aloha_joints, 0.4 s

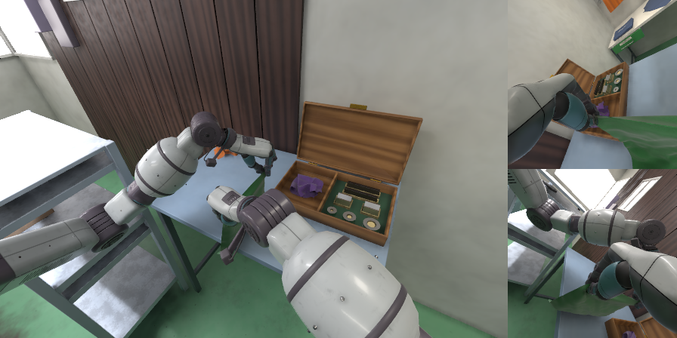R joints 85 49 -66 126 69 -44 -1, 604 21 1047, 25 29 -92, 26 90 35, 0, tips 18 52 153, 30 62 155, 7 65 154. L joints 72 22 -32 97 51 -74 -19, 832 24 1052, 31 -7 -95, -52 82 -23, 0, tips 21 -50 154, 31 -63 155, 4 -58 153. Torso joints 475. Base. Camera 289 -304 1554, 65 45 -61, 52 -85 -8
[1.259, 0.380, -0.558, 1.696, 0.887, -1.287, -0.334, 0.00, 0.021, -0.050, 0.154, 0.031, -0.063, 0.155, 0.004, -0.058, 0.153, 1.485, 0.861, -1.151, 2.196, 1.197, -0.766, -0.025, 0.00, 0.018, 0.052, 0.153, 0.030, 0.062, 0.155, 0.007, 0.065, 0.154, 0.475, 0.000, 0.000, 0.000]

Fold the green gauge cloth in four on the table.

[1.225, 0.335, -0.580, 1.678, 0.850, -1.224, -0.328, 0.00, 0.026, -0.086, 0.137, 0.028, -0.037, 0.143, 0.007, -0.049, 0.148, 1.455, 0.931, -1.161, 2.195, 1.236, -0.747, -0.105, 0.00, 0.026, 0.087, 0.136, 0.028, 0.038, 0.143, 0.007, 0.054, 0.149, 0.475, 0.000, 0.000, 0.000]
